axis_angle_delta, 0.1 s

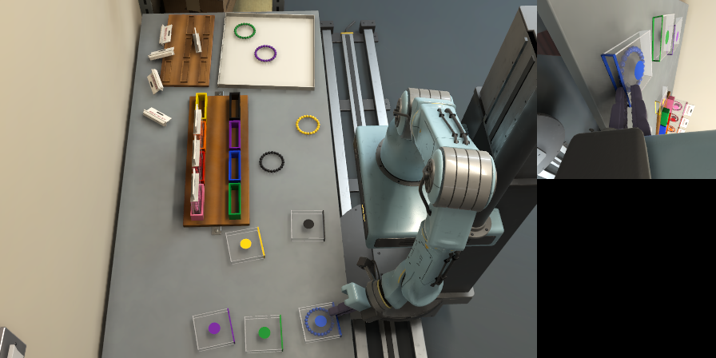R 276 391 18, 82 12 -56, 56 8 83, 6. Base. Camera 442 833 1281, -2 -53 -85, -100 3 0

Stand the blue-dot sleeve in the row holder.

position: 0.0 0.0 0.1; rotation: -0.19 0.98 0.08 0.7; gripper: 0.0
